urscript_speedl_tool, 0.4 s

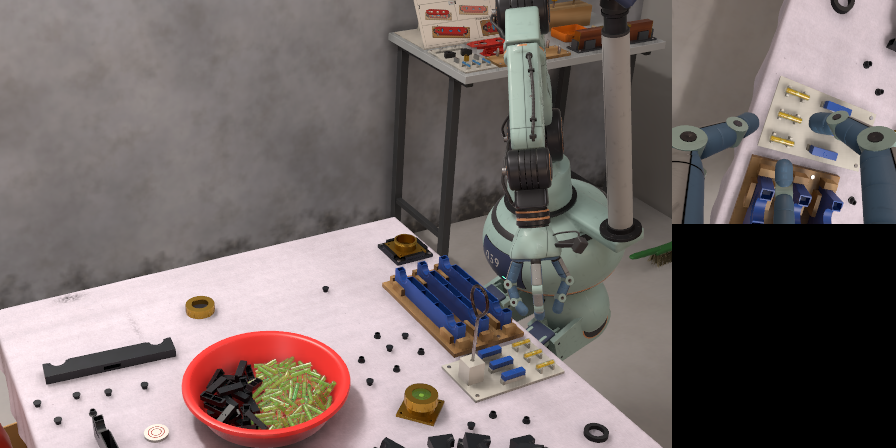R 378 973 1469, 10 90 -42, -95 -4 -31, 52, tips 0 -34 147, 29 17 147, -29 17 146. Base. Camera 1068, 1 48 88, 100 -1 0

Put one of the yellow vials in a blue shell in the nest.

speedl(in_tool([-0.023, 0.037, 0.052, 0.16, 0.02, -1.06]), a=5)
rq_move(162)
set_thumb([0.000, 0.000, 0.000])
set_index([0.000, 0.000, 0.000])
set_middle([0.000, 0.000, 0.000])
set_base([0.000, 0.000, 0.000])
